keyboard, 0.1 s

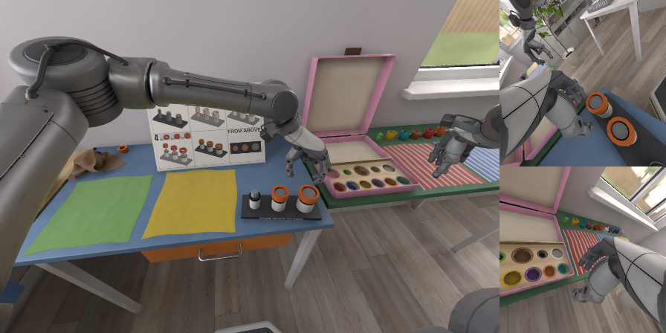R 518 342 380, 0 100 0, 60 0 80, 50, tips 13 17 134, 25 84 135, 7 84 135, -11 44 71. L 150 369 369, 0 100 0, -97 0 24, 52, tips 13 -18 134, 26 -88 136, 7 -84 135, -11 -43 71. Base. Head -8 42. Camera 1250, 0 67 74, 100 0 0

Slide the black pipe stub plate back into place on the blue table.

L> a7 s1 q4 x1
